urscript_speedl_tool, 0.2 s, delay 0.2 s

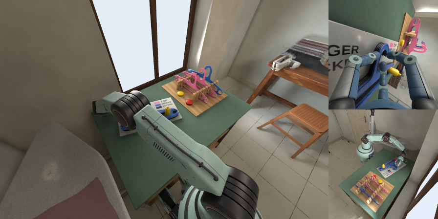R -179 615 564, 67 52 52, 64 -77 -5, 20, tips 0 -18 147, 16 9 146, -15 9 147. Base. Camera 668, 0 75 66, 100 0 0

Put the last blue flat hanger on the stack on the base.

speedl(in_tool([0.000, 0.004, 0.008, 0.00, 0.00, 0.00]), a=5)
rq_move(218)
set_thumb([0.000, 0.000, 0.000])
set_index([0.000, 0.000, 0.000])
set_middle([0.000, 0.000, 0.000])
set_base([0.000, 0.000, 0.00])
